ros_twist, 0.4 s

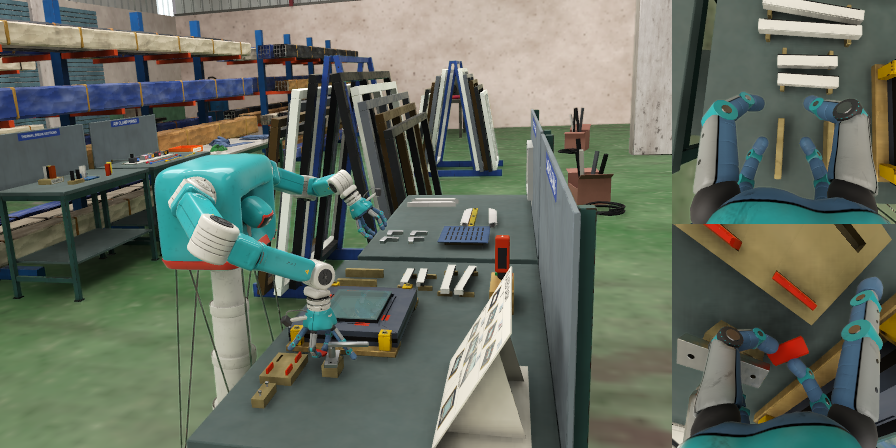R 393 -371 25, 0 0 -100, 21 98 0, 19, tips 0 -17 111, 89 0 115, 0 15 111, -89 0 115. L 441 339 177, 58 -1 -81, 57 -70 42, 60, tips 0 37 123, 37 0 123, 0 -36 123, -37 0 123. Base. Camera 772 -1847 712, -21 95 -22, 98 20 -5

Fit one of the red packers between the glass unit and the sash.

right_twist: {linear: {x: 0.000, y: 0.001, z: 0.007}, angular: {x: 0.00, y: 0.00, z: 0.00}}
right_gripper: {position: 0.004}
right_thumb: {thumb_x: 0.000, thumb_y: 0.000, thumb_z: 0.000}
right_index: {index_x: 0.000, index_y: 0.000, index_z: 0.000}
right_middle: {middle_x: 0.000, middle_y: 0.000, middle_z: 0.000}
right_ring: {ring_x: 0.000, ring_y: 0.000, ring_z: 0.000}
left_twist: {linear: {x: 0.000, y: 0.000, z: 0.000}, angular: {x: 0.00, y: 0.00, z: 0.00}}
left_gripper: {position: 0.060}
left_thumb: {thumb_x: 0.000, thumb_y: 0.000, thumb_z: 0.000}
left_index: {index_x: 0.000, index_y: 0.000, index_z: 0.000}
left_middle: {middle_x: 0.000, middle_y: 0.000, middle_z: 0.000}
left_ring: {ring_x: 0.000, ring_y: 0.000, ring_z: 0.000}
cmd_vel: {linear: {x: 0.000, y: 0.000}, angular: {z: 0.000}}
